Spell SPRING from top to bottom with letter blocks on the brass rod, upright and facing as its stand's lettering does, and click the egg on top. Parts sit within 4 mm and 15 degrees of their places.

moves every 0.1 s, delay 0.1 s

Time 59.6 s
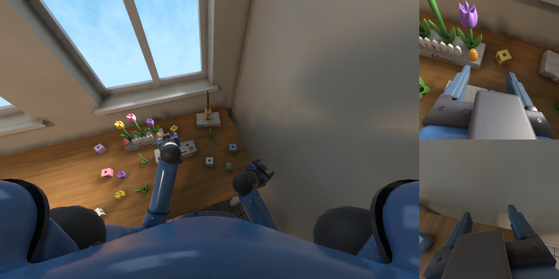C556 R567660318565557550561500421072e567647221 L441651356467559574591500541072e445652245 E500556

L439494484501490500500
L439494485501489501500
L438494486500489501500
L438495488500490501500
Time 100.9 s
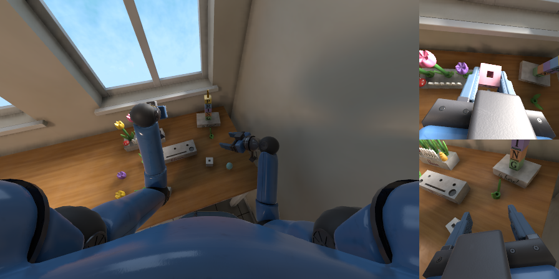C556 R520649352436557551562500578072e553652250 L441618371487567573599500517037e448643285 E500556

L549481532501503499500
L550485533501503499500
L551489534
L551492534500502500500
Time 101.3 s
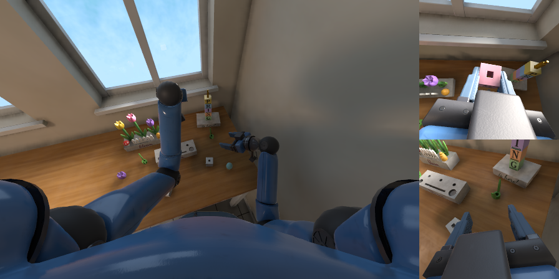C556 R520649352436557551562500578072e553652250 L462609385490567574599500513037e459634299 E500556

L549496533500503500500
L547500532
L541502527501502500500
L532502521
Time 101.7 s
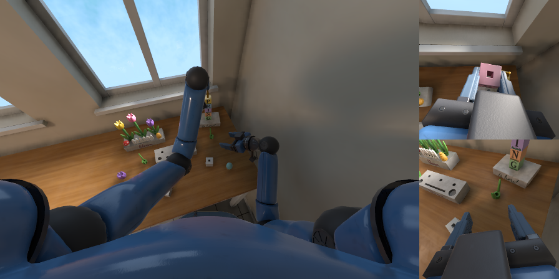C556 R520649352436557551562500578072e553652250 L488606402492567573599500510037e471623307 E500556

L520501514
L507501506
hold
hold
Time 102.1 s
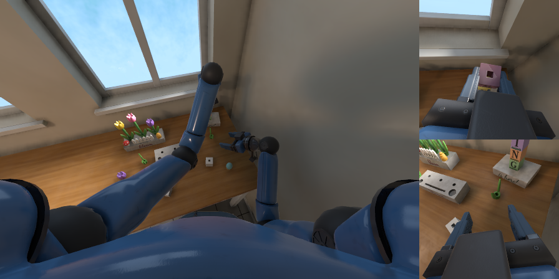C556 R520649352436557551562500578072e553652250 L498606408493567574600500509037e475619310 E500556

L499500500
L500502500
L500505500
L500508499
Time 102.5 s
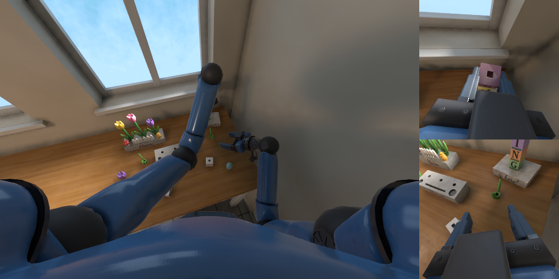C556 R520649352436557551562500578072e553652250 L498607408493567574600500509037e475619309 E500556

L500511499
L500513500
L500515500
L500516500
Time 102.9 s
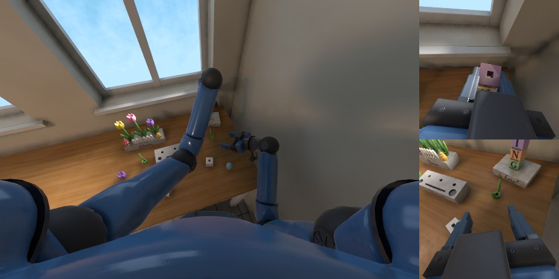C556 R520649352436557551562500578072e553652251 L498612408493567574600500509037e474621308 E500556

L500516500
L499517500
L499515500
L500511500
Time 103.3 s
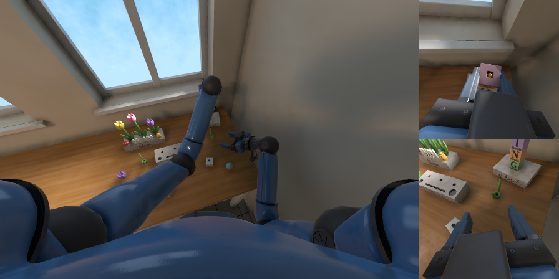C556 R520649352436557551562500578072e553652251 L498619408493567574600500509037e473624305 E500556

L500504500
hold
hold
L500500500500500500535
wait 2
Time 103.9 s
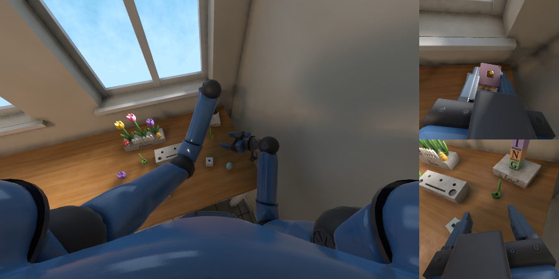C556 R520649352436557551562500578072e553652251 L498622408493567574600500509037e473626304 E500556

hold
hold
hold
hold
